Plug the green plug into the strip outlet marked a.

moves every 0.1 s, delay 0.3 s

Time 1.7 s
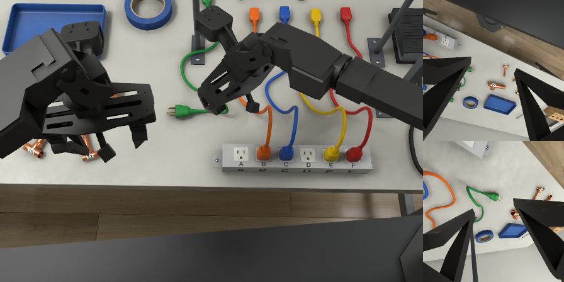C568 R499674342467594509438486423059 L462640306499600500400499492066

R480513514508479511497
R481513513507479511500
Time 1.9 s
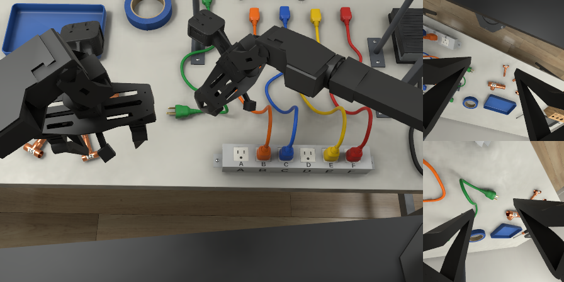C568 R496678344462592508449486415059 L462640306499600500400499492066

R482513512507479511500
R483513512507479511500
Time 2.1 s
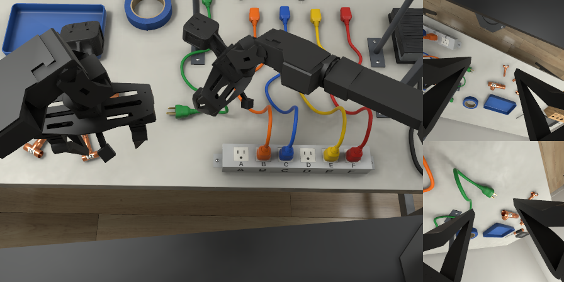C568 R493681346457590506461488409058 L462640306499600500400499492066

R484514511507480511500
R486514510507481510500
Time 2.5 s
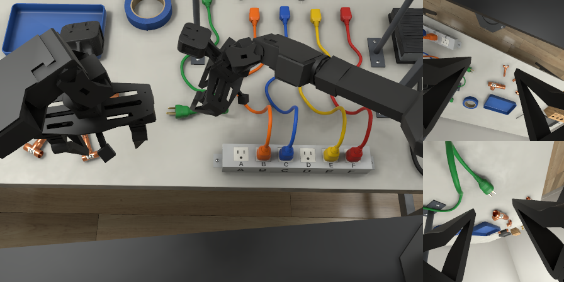C568 R489688348447585500486492401056 L462640306499600500400499492066

R492509507504490507500
R495506505502494505500
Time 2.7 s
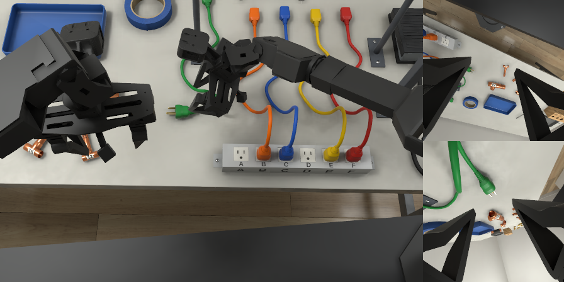C568 R487691349444583497498495400055 L462640306499600500400499492066

R496502505
R496498505
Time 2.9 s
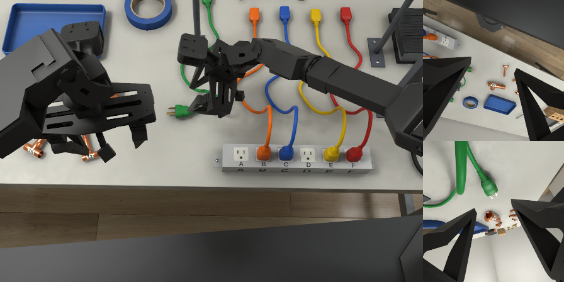C568 R486694350442581494506497400053 L462640306499600500400499492066

hold
hold
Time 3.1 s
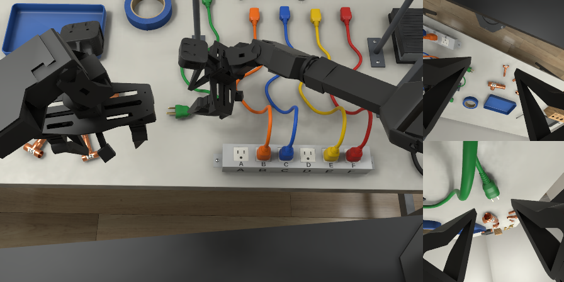C568 R486697350441580492510498401053 L462640306499600500400499492066

hold
R492499503505497502500
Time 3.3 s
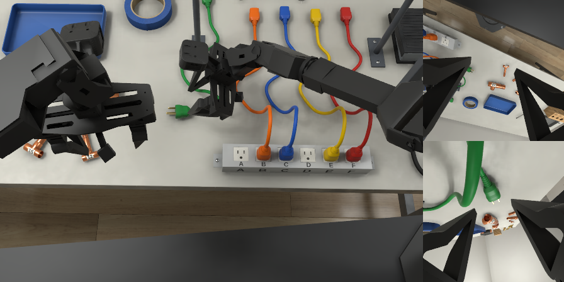C568 R486698350440580492510497401053 L462640306499600500400499492066

R488507501508494501491
R485516499509492501500
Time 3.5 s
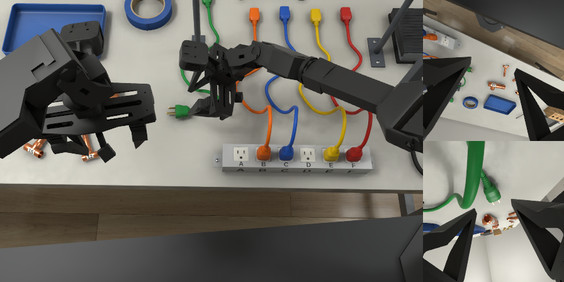C568 R486698350440580492510497401053 L462640306499600500400499492066

R484520498509492500488
R486518499506494501500
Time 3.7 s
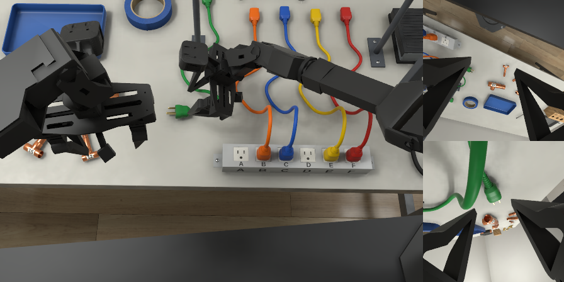C568 R485699350440580492512500401047 L462640306499600500400499492066

R488513500
R491505501
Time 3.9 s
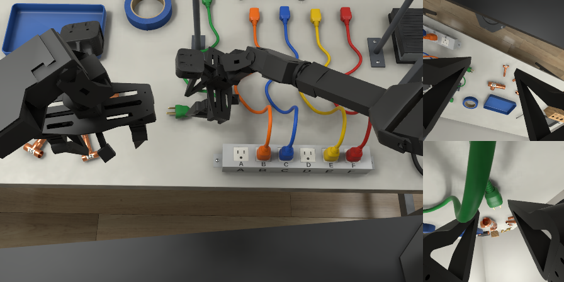C568 R483703350441581493517504402035 L462640306499600500400499492066

hold
R494495502
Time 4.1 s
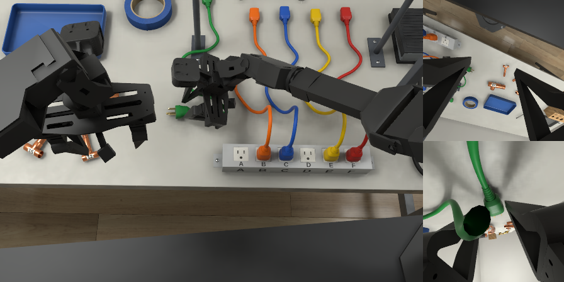C568 R482707349442581493520506402035 L462640306499600500400499492066

R495493502502500502464
R495493502
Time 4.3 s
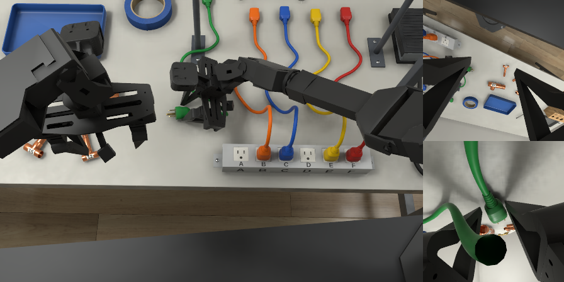C568 R481709349442581493520506402035 L462640306499600500400499492066

R495493502
hold
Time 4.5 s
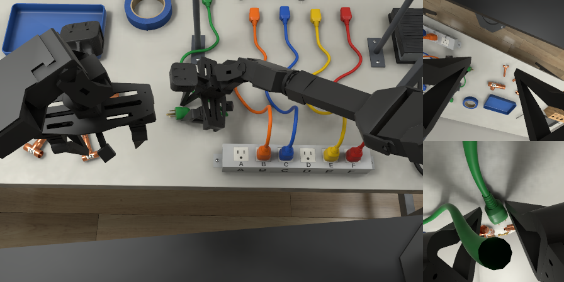C568 R481709349442581493520506402026 L462640306499600500400499492066

hold
hold
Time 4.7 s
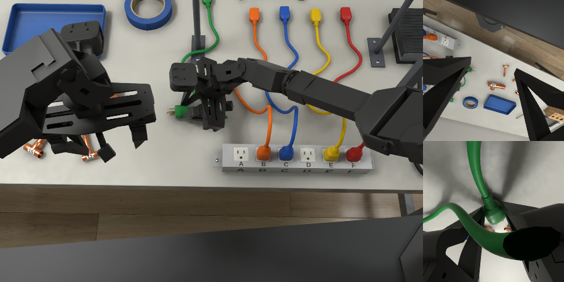C568 R481709349442581493520506402026 L462640306499600500400499492066

R496487502502500502510
R496481503502500503506
R494473503
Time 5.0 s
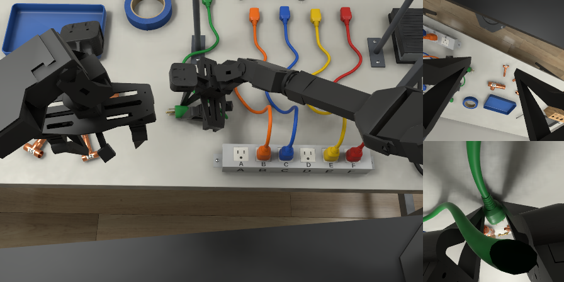C568 R481709349442581493520506402026 L462640306499600500400499492066

R493466504503500504500
R493462504
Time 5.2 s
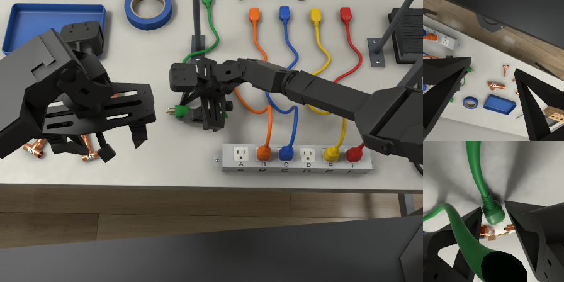C568 R481709349442581493520506402034 L462640306499600500400499492066

R492461505
R491460506
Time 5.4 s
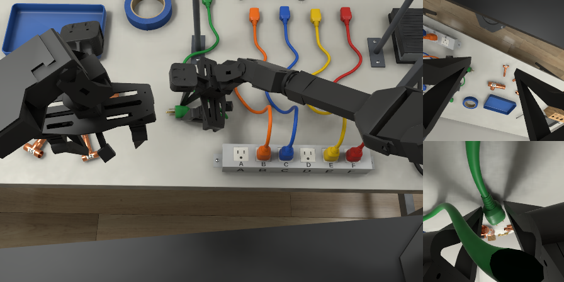C568 R481709349442581493520505402032 L462640306499600500400499492066

hold
hold
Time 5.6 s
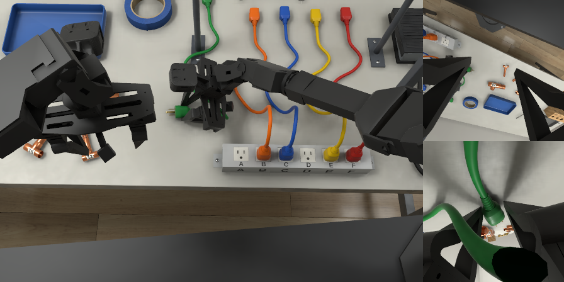C568 R481708349443582493520505402032 L462640306499600500400499492066

R491465505505500505497
hold
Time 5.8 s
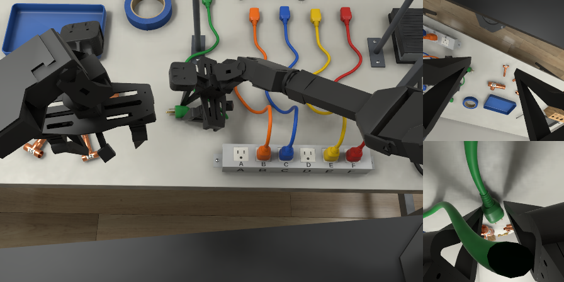C568 R481708349443582493520505402032 L462640306499600500400499492066

R491465505505500506497
R492465505504500506500
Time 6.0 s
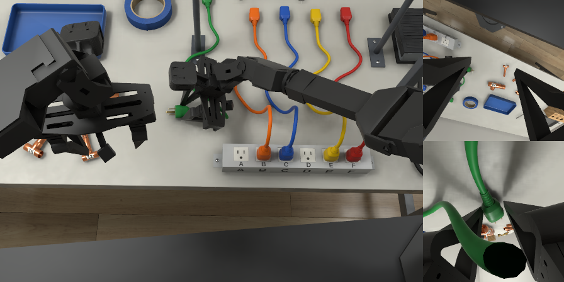C568 R481708349443582493520505402029 L462640306499600500400499492066

hold
hold
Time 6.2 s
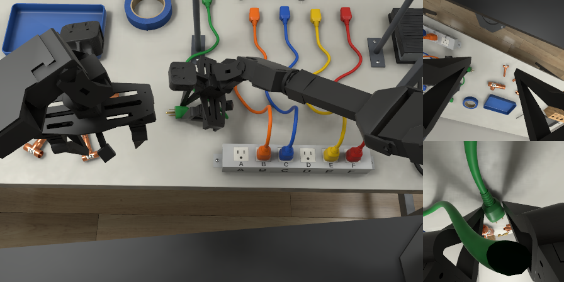C568 R481708349443582493520506402027 L462640306499600500400499492066

R493466506504500505500
hold
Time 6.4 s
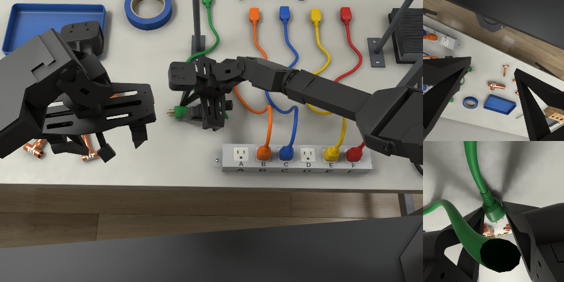C568 R481707349442581493520506402027 L462640306499600500400499492066

hold
R493466506
R495475504503500504500
R498495501501499501500
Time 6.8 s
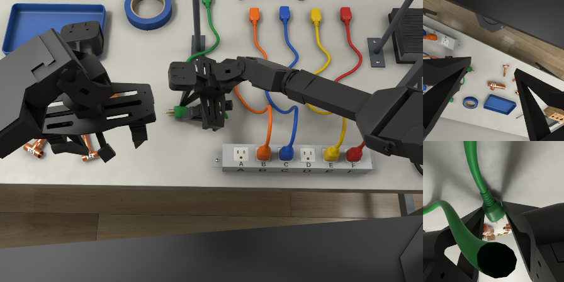C568 R481707349442581493520506402027 L462640306499600500400499492066

R501509498500499499500
R503515497499499498500
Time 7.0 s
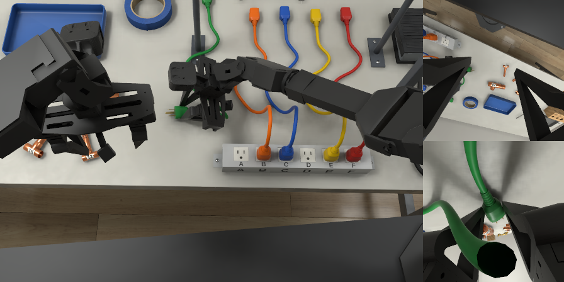C568 R481707349442581493520506402027 L462640306499600500400499492066

R504517497499500498500
R504516497
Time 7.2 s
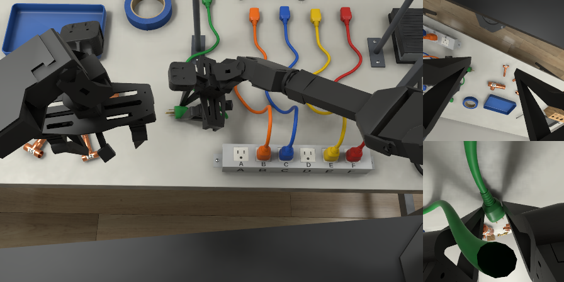C568 R481708349443582493521506402027 L462640306499600500400499492066

hold
hold
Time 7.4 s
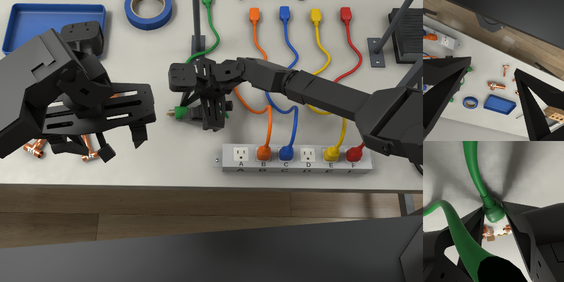C568 R481709348443582492521505402026 L462640306499600500400499492066

R500498499501499500490
R498486500502500502490
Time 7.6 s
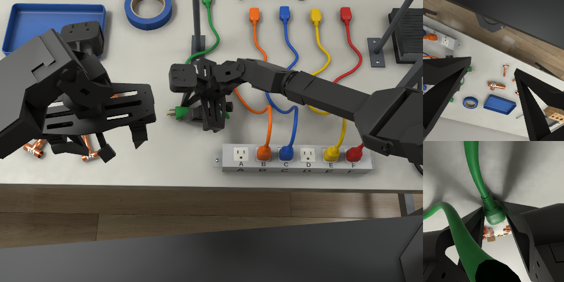C568 R481709349443581492520505402026 L462640306499600500400499492066

R497483500502500502490
hold
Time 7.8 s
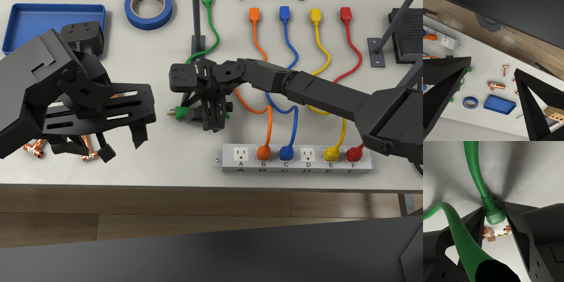C568 R481709348442581492520505402026 L462640306499600500400499492066

hold
hold
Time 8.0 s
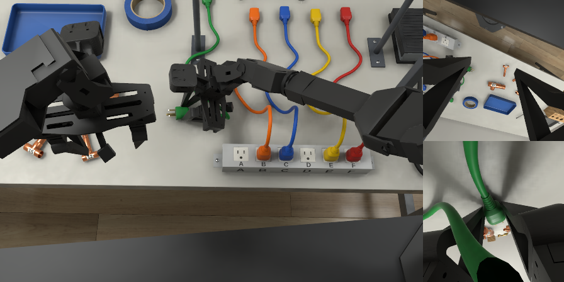C568 R481709348442581492520505402025 L462640306499600500400499492066

hold
R496466503501501502500
R497450504500504500500
R500440505497509497500
R500433506495512496500
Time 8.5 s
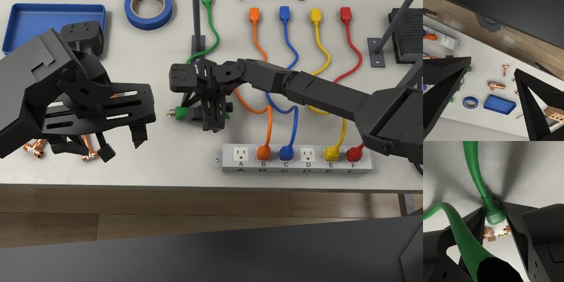C568 R481709348442581492520505402025 L462640306499600500400499492066

R500436501493513494500
R499443495492513492500
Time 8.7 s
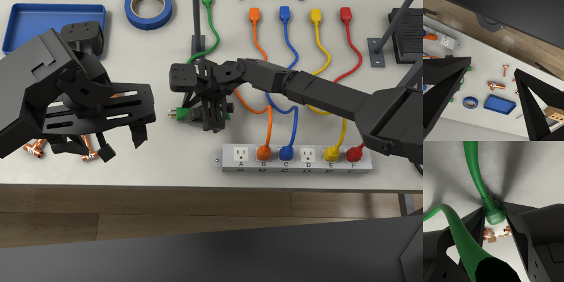C568 R483708348445583491517500401025 L462640306499600500400499492066

R500450492491513491500
R501456492491513490500
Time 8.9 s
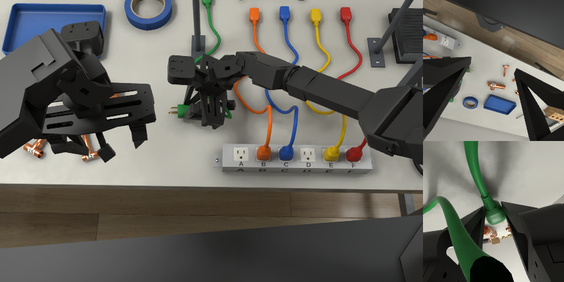C568 R484703348449585490509494401025 L462640306499600500400499492066

R504466493490513490500
R506477494489513488500
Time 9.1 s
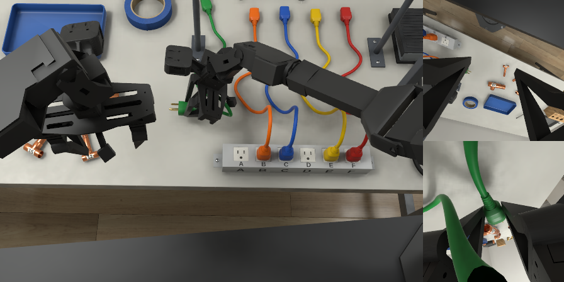C568 R485699347455588487501486401025 L462640306499600500400499492066

R507483493488514488500
R508488492487514486500
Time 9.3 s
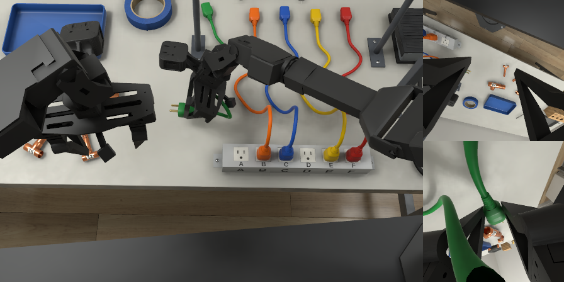C568 R486696345460590485492480402025 L462640306499600500400499492066

R509488490487515486500
R509486490487515486500
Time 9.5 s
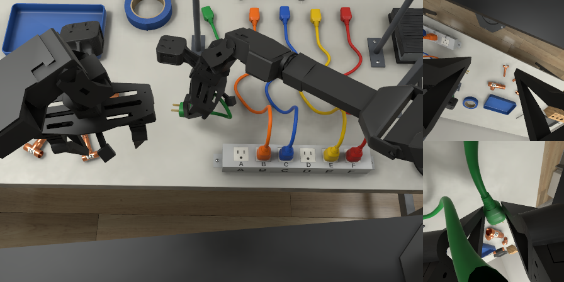C568 R487693344465592481483474405025 L462640306499600500400499492066

R508484489487515487500
R507484488486514488500
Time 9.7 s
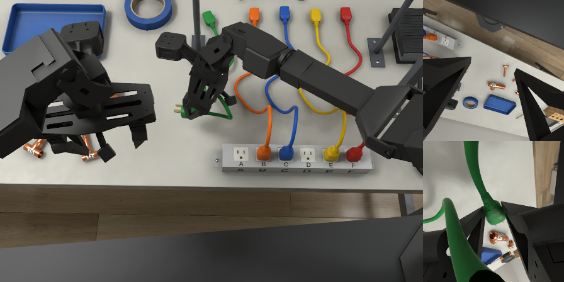C568 R489693343471593477472469409025 L462640306499600500400499492066

R509485491486515488500
R511486494486515488500
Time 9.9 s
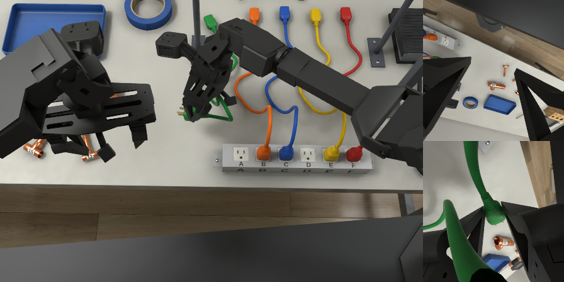C568 R491692341477593472462465415025 L462640306499600500400499492066

R512487495487516487500
R511487494487516487500
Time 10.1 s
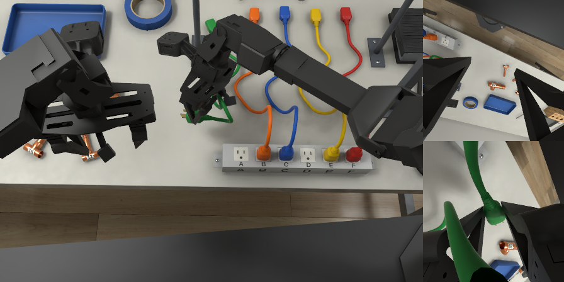C568 R492691339482592466452462421025 L462640306499600500400499492066

R510487492487515488500
R510488491487515488500
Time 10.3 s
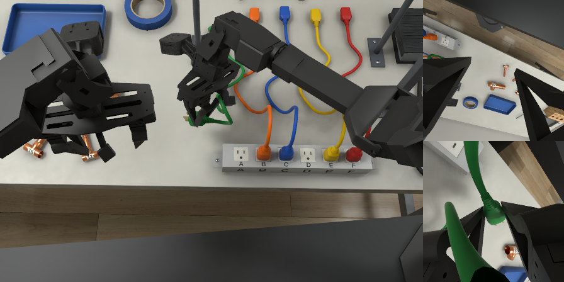C568 R494690338486591460442460429025 L462640306499600500400499492066

R510488491487515488500
R510489491486515487500
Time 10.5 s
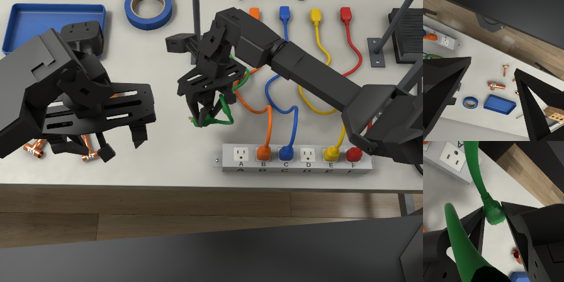C568 R496689336489589455433460438025 L462640306499600500400499492066

R511491490486515487500
R513493489486514487500
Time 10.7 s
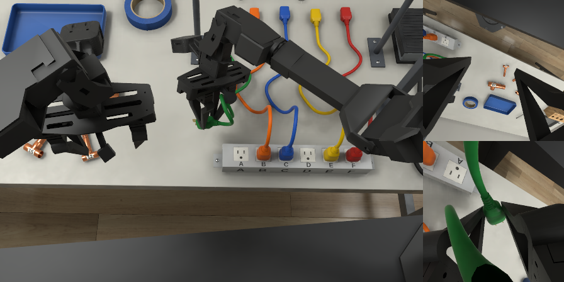C568 R498688334492585448423462449025 L462640306499600500400499492066

R513492489486514487500
R513490489486515487500
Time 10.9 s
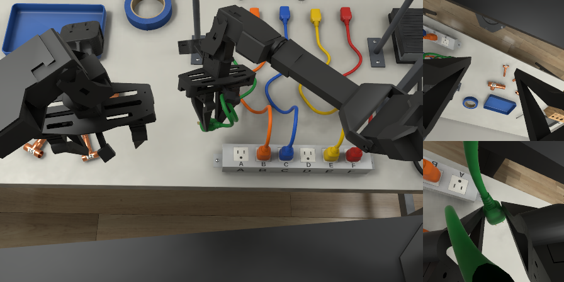C568 R500688333494582443418464456025 L462640306499600500400499492066

R512482490487515488500
R511474490488515490500
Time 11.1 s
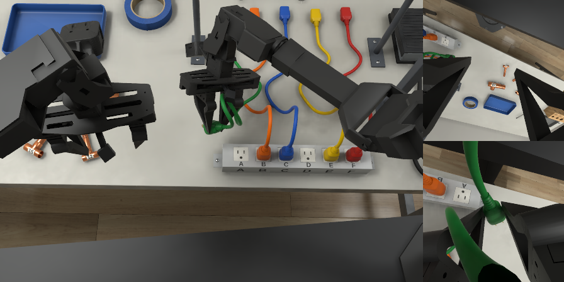C568 R501687331495578438412467466025 L462640306499600500400499492066

R511472490489515490500
R510471491489515491500
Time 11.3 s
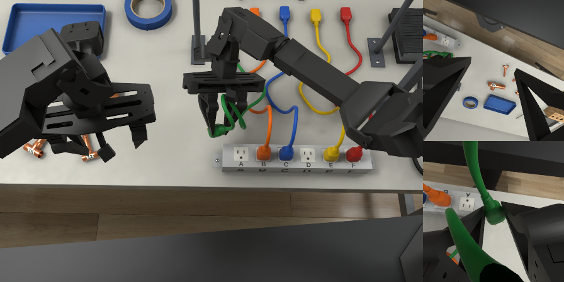C568 R504687329496572431406474478025 L462640306499600500400499492066

R509472492490516491500
R508476492491516492500
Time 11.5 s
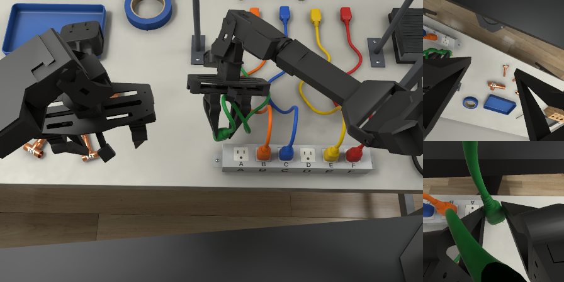C568 R506688327496568427403479486025 L462640306499600500400499492066

R507479493492515492500
R505479494493513494500
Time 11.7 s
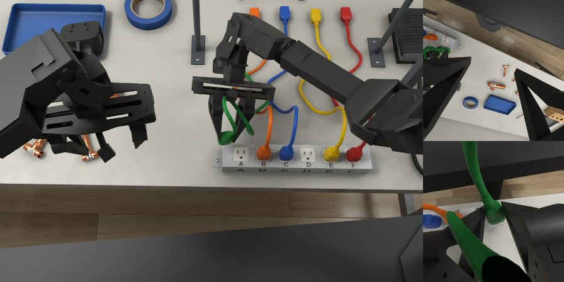C568 R507687326495563422401486495025 L462640306499600500400499492066

R504479495495511496500
R503479497497508498500
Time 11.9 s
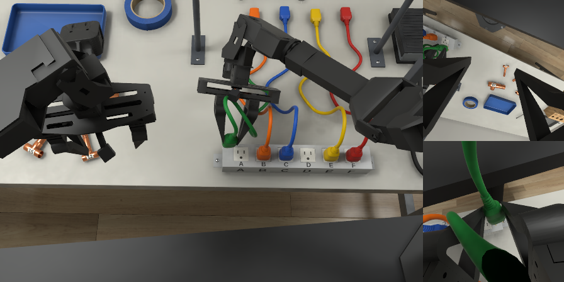C568 R509687324493558419400494504025 L462640306499600500400499492066

R501478498499506500500
hold
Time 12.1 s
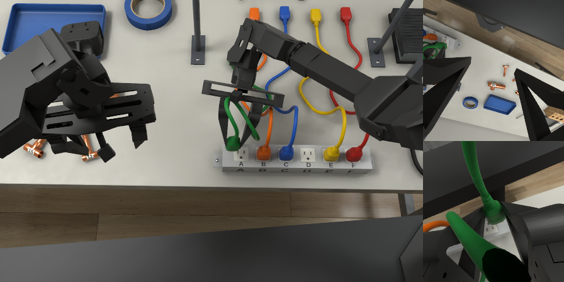C568 R511688323491553416401500511025 L462640306499600500400499492066

hold
hold
